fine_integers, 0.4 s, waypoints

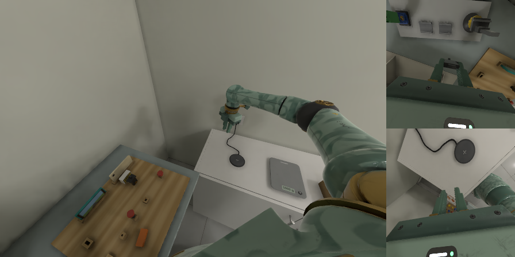R 509 -422 1050, 1 0 -100, -100 -9 -1, 20. L 240 503 1026, -2 -4 -100, 82 -57 0, 31. Base. Camera 103 -34 1527, 68 -31 -67, -41 -91 0
50920,-42150,104981,-23114,21168,-16,2002,23978,50271,102617,27631,14469,-571,3078,0,0,0

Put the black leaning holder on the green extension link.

50972,-42244,104984,-23043,21277,82,2002,18252,59448,105617,27008,15916,-341,2083,-7,-20,1
